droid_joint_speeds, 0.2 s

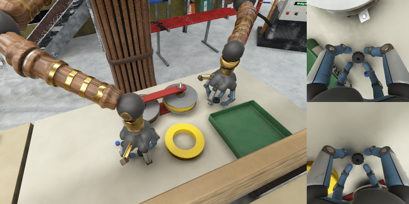R joints 33 84 -116 86 85 -63 -131, 719 -167 18, 0 0 -100, -99 -11 0, 60, tips 0 -40 179, 40 0 179, 0 40 179, -40 0 178. L joints 63 68 -107 108 64 -82 71, 593 303 18, 0 0 -100, -94 -35 0, 59, tips 0 39 178, 39 0 178, 0 -39 178, -40 0 178. Torso joints 430. Base. Camera 1024 -192 627, -66 21 -73, 36 93 -6

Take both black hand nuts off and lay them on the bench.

[0.01, 0.00, 0.00, 0.01, 0.00, 0.00, 0.00, 0.69, 0.000, -0.009, 0.001, 0.013, 0.000, 0.003, -0.002, 0.012, 0.000, -0.012, 0.000, 0.000, 0.00, 0.00, 0.01, 0.00, 0.01, 0.00, 0.00, 0.66, 0.000, 0.016, 0.001, 0.018, 0.003, 0.002, 0.000, -0.013, 0.001, -0.016, 0.000, 0.002, 0.000, 0.000, 0.000, 0.00]
